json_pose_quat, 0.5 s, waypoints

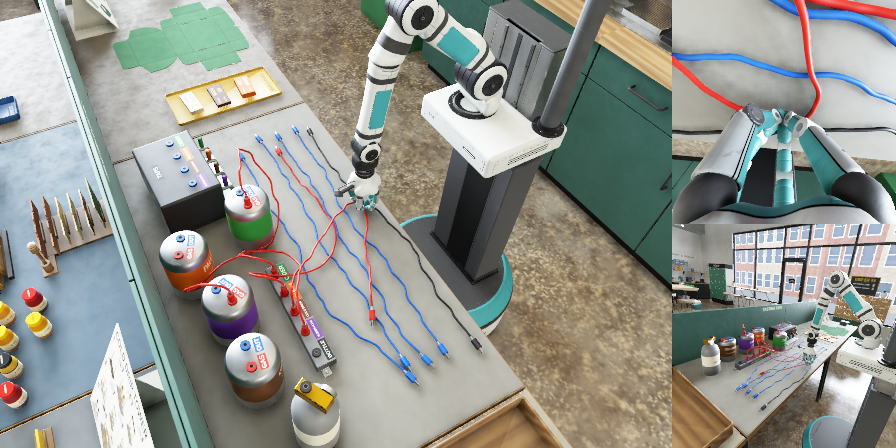R 411 -25 20, 0 0 -100, -71 -70 0, 6, tips 0 -10 146, 4 -1 148, 7 9 146, -7 10 147, -15 -4 147. Base. Camera 1008 910 1285, -30 -56 -78, -88 47 0
{"arm": {"position": [0.411, -0.025, 0.020], "rotation": [0.001, 0.922, -0.388, -0.002], "gripper": 0.006, "thumb": [0.000, -0.010, 0.146], "index": [0.004, -0.001, 0.148], "middle": [0.007, 0.009, 0.146], "ring": [-0.007, 0.010, 0.147], "little": [-0.015, -0.004, 0.147]}, "base": [0.000, 0.000, 0.000]}

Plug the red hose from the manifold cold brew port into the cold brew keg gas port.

{"arm": {"position": [0.412, -0.029, 0.020], "rotation": [0.001, 0.920, -0.392, -0.002], "gripper": 0.013, "thumb": [0.000, 0.008, 0.133], "index": [-0.027, 0.009, 0.123], "middle": [-0.010, -0.014, 0.125], "ring": [0.011, -0.015, 0.123], "little": [0.017, 0.006, 0.124]}}
